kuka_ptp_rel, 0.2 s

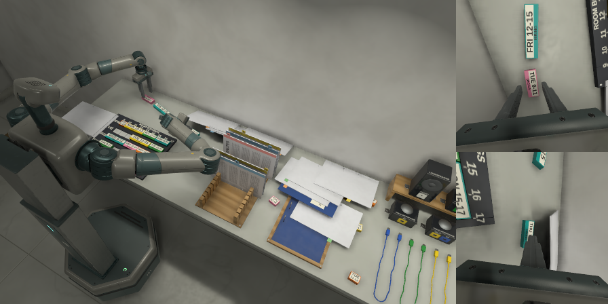R joints 71 51 -86 124 36 -77 -3, 646 -240 66, 63 0 -78, 77 -16 62, 0. L joints 81 19 -79 56 -102 92 118, 777 176 64, 0 1 -100, -99 13 0, 54. Torso joints 648. Base. Camera -354 -1024 1387, 56 29 -77, 48 -88 2

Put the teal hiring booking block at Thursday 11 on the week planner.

R: PTP_REL {A1 -0.57, A2 -0.61, A3 -0.41, A4 -1.59, A5 -0.92, A6 0.91, A7 -0.67}
L: PTP_REL {A1 -0.93, A2 -0.28, A3 -0.25, A4 -0.77, A5 -0.44, A6 -1.08, A7 -0.43}
